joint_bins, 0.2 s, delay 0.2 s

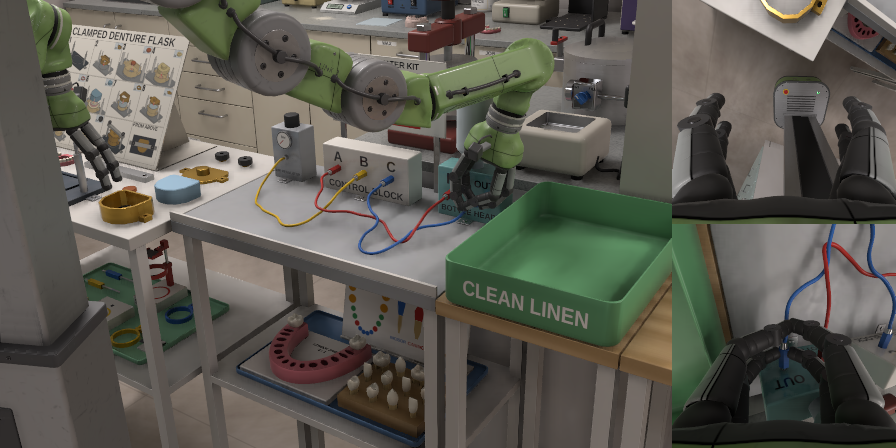R joints 44 41 8 44 150 129 23, 501 -516 908, 7 31 -95, 35 88 31, 0, tips 18 4 143, 18 11 147, -18 10 145, -18 -11 145. L joints -10 -45 75 88 106 164 -154, 357 148 988, 0 0 -100, 0 -100 0, 126, tips 18 74 147, 18 -74 147, -18 -74 147, -18 74 147. Torso joints 787. Base. Camera -803 -604 1459, 88 23 -41, 22 -97 -5

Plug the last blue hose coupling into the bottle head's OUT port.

128 124 130 131 127 130 127 1 128 128 128 128 128 128 128 128 128 128 128 128 128 128 128 127 128 128 128 255 128 128 128 128 128 128 128 128 128 128 128 128 128 128 128 128
